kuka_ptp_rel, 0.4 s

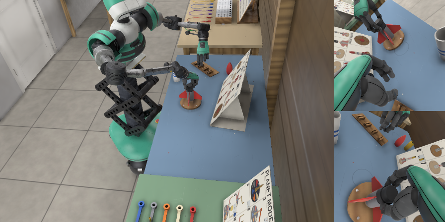R joints 107 42 -110 103 106 -39 -24, 493 -36 120, 1 0 -100, 26 96 0, 34, tips 14 21 124, 23 71 125, 6 70 125, -10 42 56, -22 41 51. L joints 24 57 -12 116 86 -78 -39, 439 226 120, 0 0 -100, -35 94 0, 23, tips 15 -28 124, 24 -66 125, 6 -66 125, -10 -40 66, -22 -39 60. Torso joints 210. Base. Camera 1163 -1250 1193, -43 61 -67, 86 50 -10

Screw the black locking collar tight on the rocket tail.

R: PTP_REL {A1 -1.64, A2 1.59, A3 1.94, A4 10.34, A5 -39.59, A6 -6.20, A7 59.69}
R: GRIP(19.8)
L: PTP_REL {A1 0.14, A2 -0.07, A3 -0.10, A4 -0.07, A5 -0.05, A6 -0.06, A7 0.03}
